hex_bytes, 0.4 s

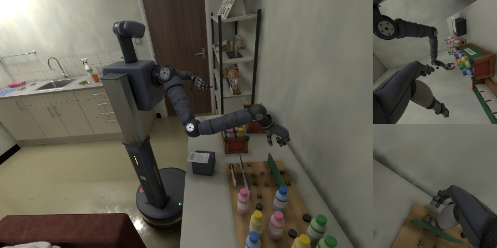R 366 613 685, 0 100 0, 100 0 -9, 28, tips 15 25 125, 24 68 125, 6 68 125, -10 41 66, -22 40 59. L 95 498 1219, 85 28 -44, 41 18 89, 96, tips 15 12 123, 21 -106 124, 4 -106 125, -13 -107 122, -28 -104 102. Base. Camera 1572, -7 54 84, 99 13 0

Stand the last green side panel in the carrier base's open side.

42A75499F80A8127B6B3C800800800800800800800800800800800800800800800800800800800800800000800800800800800800800800800800800800800800800800800800
